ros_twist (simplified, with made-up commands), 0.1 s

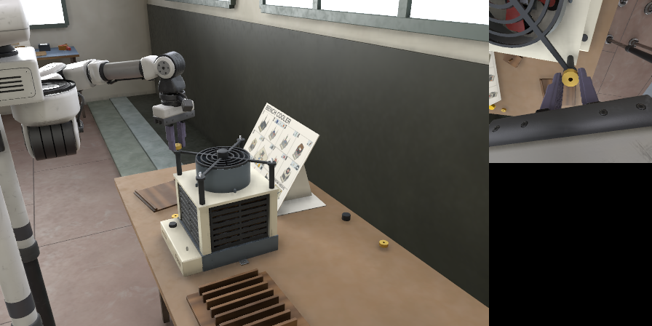R 555 133 293, 0 0 -100, -92 -39 0, 25. Base. Camera 248 -990 725, 38 83 -40, 90 -43 -2

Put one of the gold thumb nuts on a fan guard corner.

twist: {linear: {x: 0.000, y: 0.000, z: 0.000}, angular: {x: -0.01, y: 0.00, z: -2.11}}
gripper: {position: 0.014}
cmd_vel: {linear: {x: 0.000, y: 0.000}, angular: {z: 0.00}}
